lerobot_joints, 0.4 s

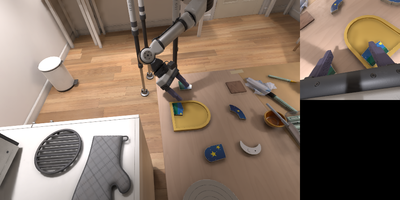R joints -59 87 110 102 -38 -97 58, 774 234 70, 25 73 -64, 95 -31 2, 82. Torso joints 634. Base. Camera 1246 215 603, -60 -18 -78, -17 98 -9
{"j1.pos": -58.8, "j2.pos": 86.5, "j3.pos": 109.8, "j4.pos": 102.4, "j5.pos": -38.0, "j6.pos": -97.1, "j7.pos": 57.7, "grip.pos": 75, "t1.pos": 634.2, "forward.pos": 0.0, "left.pos": 0.0, "turn_left.pos": 0.0}

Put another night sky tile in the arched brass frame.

{"j1.pos": -69.2, "j2.pos": 91.0, "j3.pos": 114.2, "j4.pos": 116.4, "j5.pos": -31.1, "j6.pos": -85.4, "j7.pos": 64.5, "grip.pos": 75, "t1.pos": 634.3, "forward.pos": 0.0, "left.pos": 0.0, "turn_left.pos": 0.0}
